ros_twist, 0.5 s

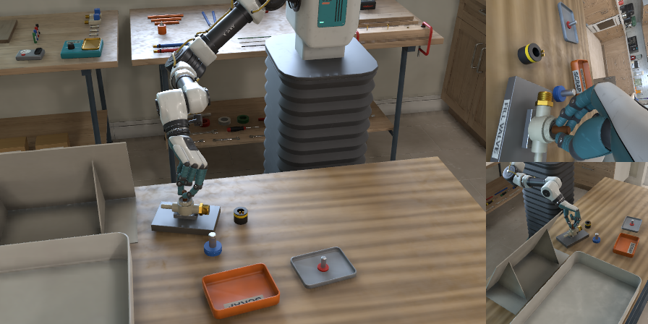R 509 -498 93, 32 -34 -88, 74 68 1, 6, tips 15 36 124, 24 57 126, 6 57 125, -10 40 66, -21 39 59. Base. Camera 1708 -554 945, -83 14 -54, 17 99 0

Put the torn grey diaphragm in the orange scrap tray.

twist: {linear: {x: 0.000, y: -0.001, z: 0.018}, angular: {x: 0.00, y: 0.00, z: 0.00}}
gripper: {position: 0.000}
thumb: {thumb_x: 0.002, thumb_y: 0.008, thumb_z: -0.002}
index: {index_x: -0.001, index_y: -0.006, index_z: -0.003}
middle: {middle_x: 0.000, middle_y: -0.004, middle_z: -0.001}
ring: {ring_x: 0.000, ring_y: 0.000, ring_z: -0.009}
little: {little_x: 0.001, little_y: 0.000, little_z: -0.009}
cmd_vel: {linear: {x: 0.000, y: 0.000}, angular: {z: 0.000}}
